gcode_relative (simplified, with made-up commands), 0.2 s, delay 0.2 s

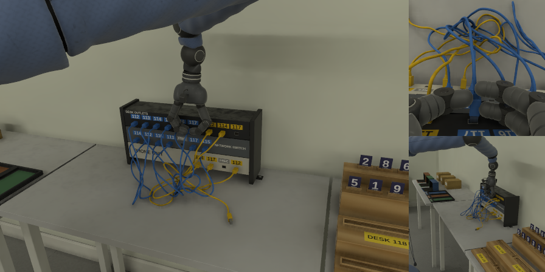R 791 -297 186, -4 11 -99, 4 99 11, 4, tips 0 -17 159, 15 7 159, -15 14 161. Base. Camera -197 -680 624, 87 29 -39, 30 -95 -4

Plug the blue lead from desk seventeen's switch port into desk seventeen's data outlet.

G91 G1 X2.9 Y-0.1 Z0.2 A-0.2 B0.1 C0.0 S0.0
M100 (thumb) 0.0 1.2 -1.5
M100 (index) 0.0 -1.1 -0.6
M100 (middle) 0.0 -1.0 -1.1
